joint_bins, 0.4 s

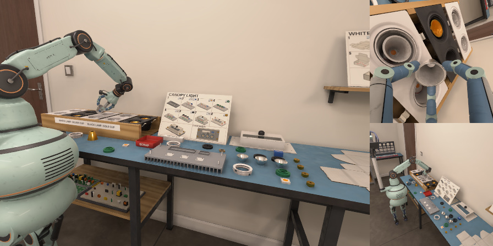R joints 100 55 77 57 78 -73, 52 -588 949, 76 5 -65, 37 -85 38, 47, tips 0 -32 146, 26 15 146, -28 16 146. Torso joints 273. Base. Camera -854 478 1150, 28 -93 -22, -96 -29 3

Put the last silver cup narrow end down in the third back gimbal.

110 102 138 82 91 167 59 128 128 128 128 128 128 128 128 128 128 128 128 128
